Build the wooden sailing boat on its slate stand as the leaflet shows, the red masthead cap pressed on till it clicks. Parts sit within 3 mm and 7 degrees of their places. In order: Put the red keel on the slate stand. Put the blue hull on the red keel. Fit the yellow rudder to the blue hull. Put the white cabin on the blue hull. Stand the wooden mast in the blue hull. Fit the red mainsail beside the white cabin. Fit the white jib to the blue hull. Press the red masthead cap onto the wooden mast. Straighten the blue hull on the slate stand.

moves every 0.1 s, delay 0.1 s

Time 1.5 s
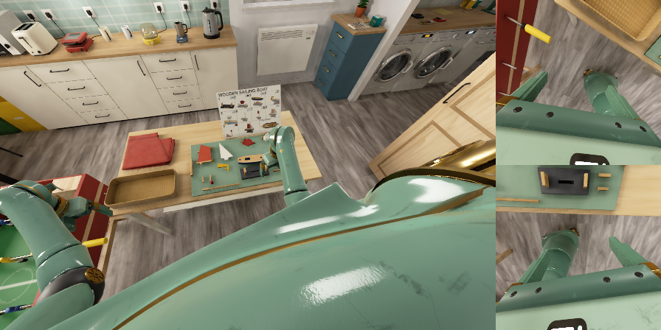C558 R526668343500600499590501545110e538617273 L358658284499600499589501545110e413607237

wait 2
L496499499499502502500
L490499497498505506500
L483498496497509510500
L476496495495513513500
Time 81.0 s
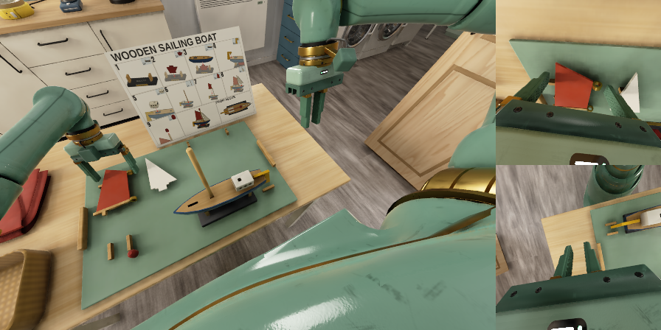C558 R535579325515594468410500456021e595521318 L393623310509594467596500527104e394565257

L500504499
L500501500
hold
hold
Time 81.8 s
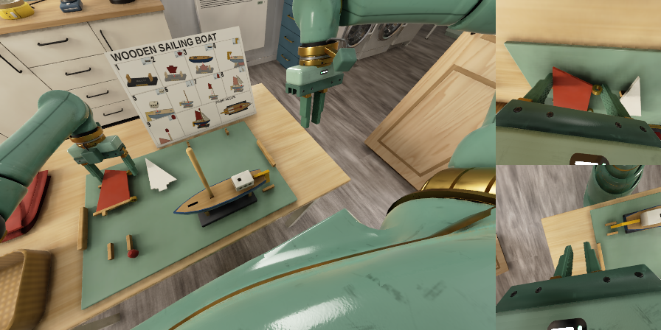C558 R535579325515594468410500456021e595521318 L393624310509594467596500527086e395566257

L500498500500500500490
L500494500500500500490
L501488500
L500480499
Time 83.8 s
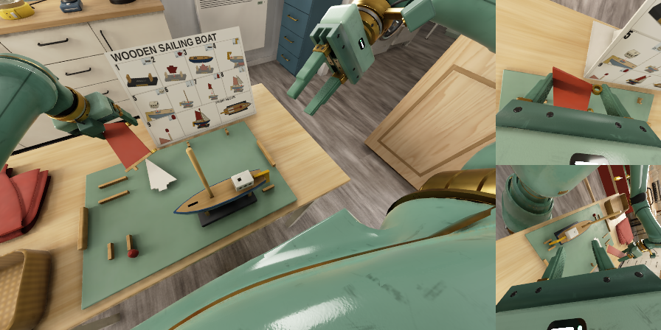C558 R520554312439563452431428491049e614534304 L403594337495588547590483541086e385567246

R482472484491510525500 L513465531528506506500
R486476487492508521500 L515461529528507506500
R489482490493506517500 L516458528529508506500
R493489494496504511500 L519457524528510506500
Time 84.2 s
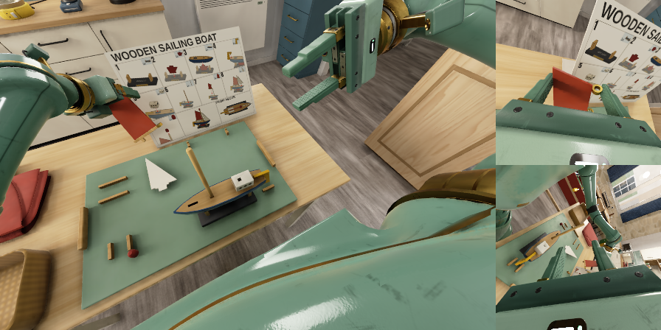C558 R513543306417534455458410509049e620540296 L408578350494561579594478525086e387572245

R496494496498503506500 L522456520527512507500
L526456516527513507500
L528456512526514507500
L530456507525515508500
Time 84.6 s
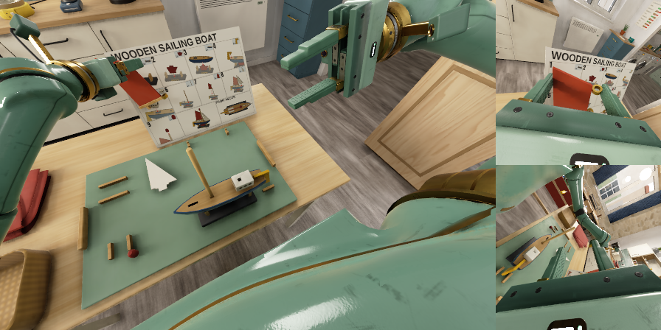C558 R511541305413526457466407513049e621541294 L417562358503531595598481503086e389575245

L533457502525517508500
L535460497524518508500
L537462493523519508500
L539466489522520509500
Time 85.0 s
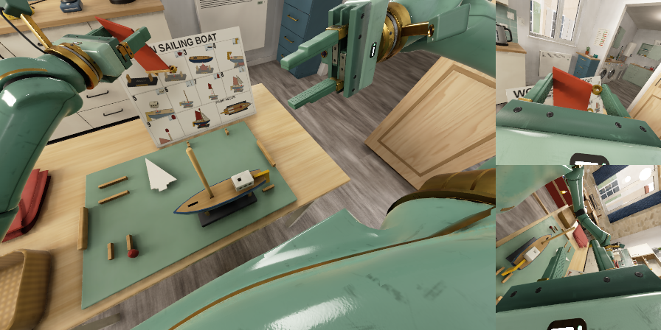C558 R511541305413526457466407513049e621541293 L433542359528494596596499471086e390574246

L539468485521521509500
L538472480520521509500
L537476477519521510500
L536482473517522511500e494452506
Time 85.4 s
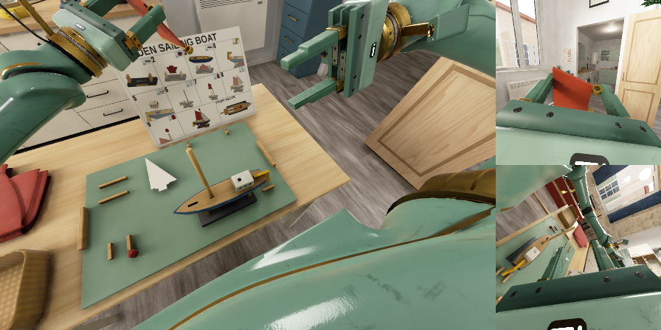C558 R511541305413526457466407513049e621541293 L450528352558473577582523447086e384561248

L535486471516523511500e499459507
L533490468515524511500
L531493467514524512500
L529497466512524512500
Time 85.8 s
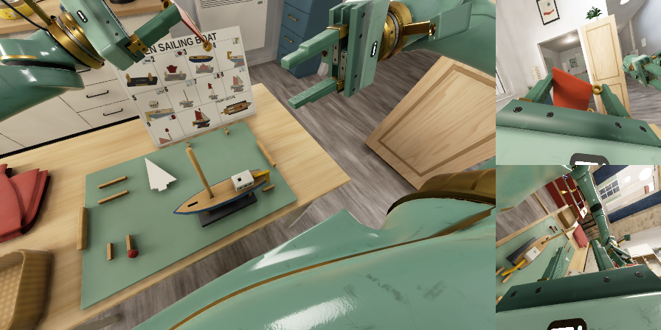C558 R511541305413526457466407513049e622541293 L464522339583469546555548432086e383543250

L526500465511524512500
L522502464510525513500
L518504465508525514500
L515506465507525514500
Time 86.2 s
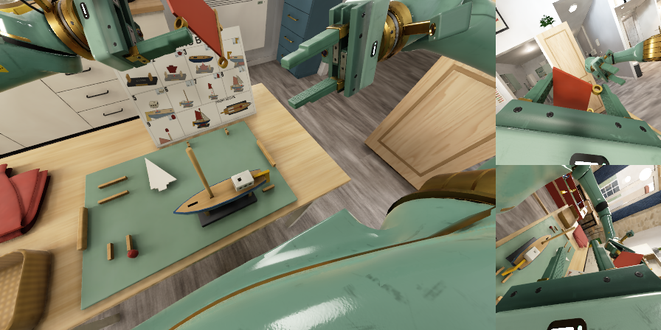C558 R511541305413526457466407513049e622541293 L475523324598482508519566427086e387533254

L513507466506524514500e518477512
L509508467504524515500
L506507468502524515500
L504506470500524516500
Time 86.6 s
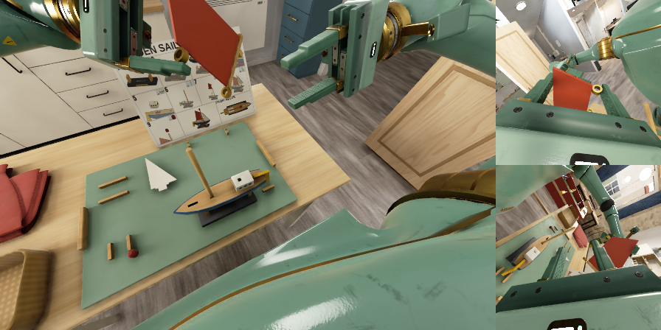C558 R511541305413526457466407513049e621541293 L479526311597500477484570431086e394525259

L502505472499524517500
L501502474497523519500
L500499475495522520500
L502497477493521521500
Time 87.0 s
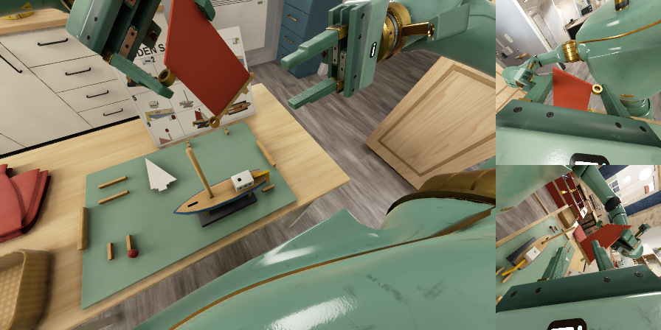C558 R511541305413526457466407513049e621541293 L480528297578524442440556443086e404517264

L504494480491519521500
L506493485490515519500
L508494489491511516500
L506497494494506510500
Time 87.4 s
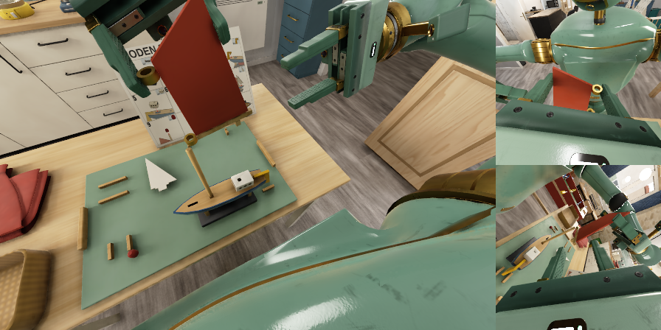C558 R511541305413526457466407513049e621541293 L482526290552533421415528456086e417512269

L504500497497503506500
hold
hold
hold
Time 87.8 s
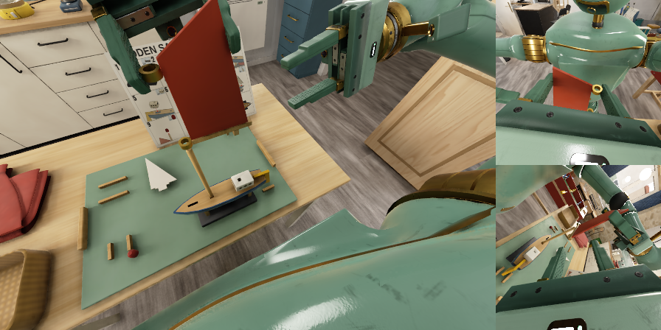C558 R511541305413526457466407513049e621541293 L483526288546534418411519458086e423511271

L499503500500501500500
L499507500
L500507500501501500500
L500505500
R500499499 L500503500
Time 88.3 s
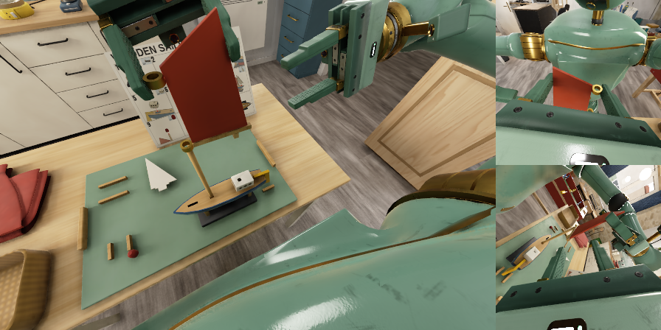C558 R511541305413526457466407513049e621541293 L483528289545534417411519460086e423513271

L500503499
L500504499e500498499
L500504500
L500503500
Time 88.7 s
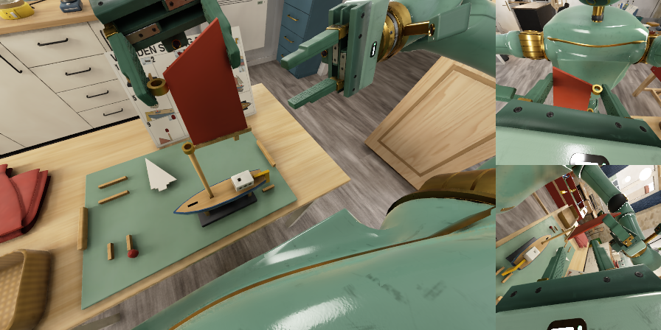C558 R511541305413526457466407513049e621541293 L483530289545534417410519460086e423513271

L500501499
hold
hold
L500508500
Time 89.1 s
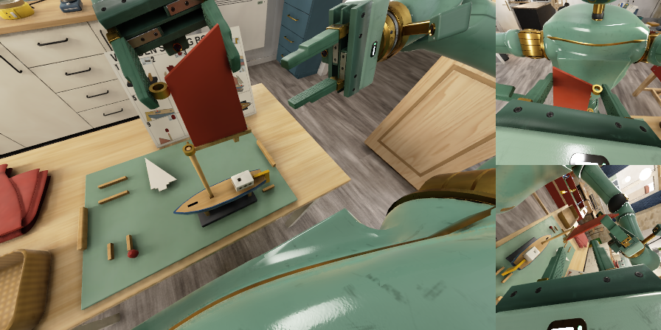C558 R511541305413526457466407513049e621541293 L483531289544534417410519460086e423513271

L500518500
L500528500
L499534500
L500534499
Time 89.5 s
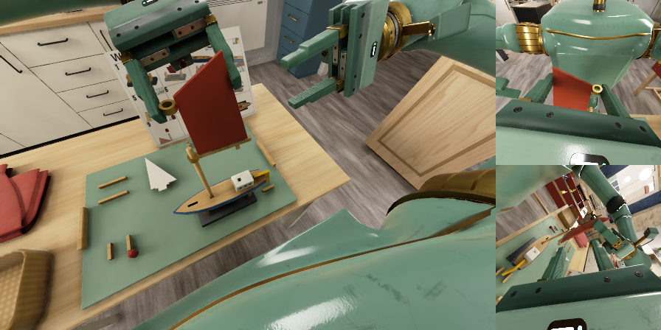C558 R511541305413526457466407513049e621541293 L483538289544534417410519460086e422516272

L500530500
L500522500
L500512500e500504501
L500505499e500500500
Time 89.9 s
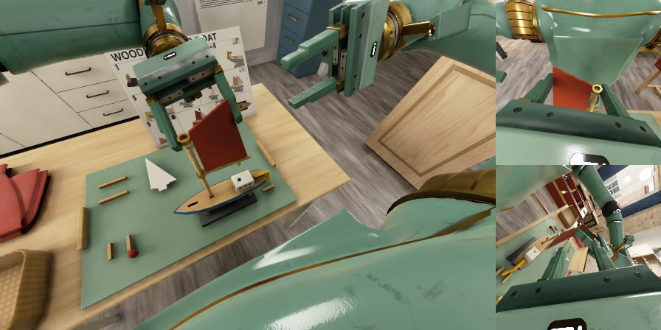C558 R511541305413526457466407513049e621541293 L483551289544534417410519460086e420522274

Le500498499
hold
hold
L500500500
